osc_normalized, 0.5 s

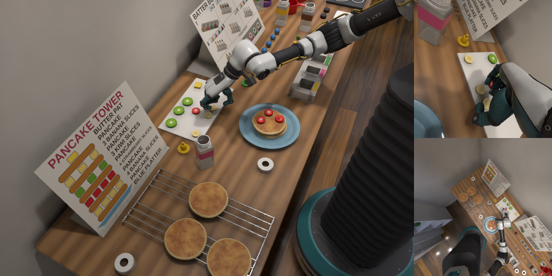R 464 -501 918, 0 0 -100, 96 -29 -1, 25, tips 16 19 106, 16 75 108, 6 43 74, -10 41 66, -21 39 59. Base. Camera 902 197 1760, -31 -55 -77, -85 53 -4

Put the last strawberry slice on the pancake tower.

[0.277, -0.339, -0.173, -0.004, 0.012, 0.388, 0.47, 0.000, 0.000, 0.000, 0.000, 0.000, 0.000, 0.000, 0.000, 0.000, 0.000, 0.000, 0.000, 0.000, 0.000, 0.000, 0.000, 0.000, 0.000]
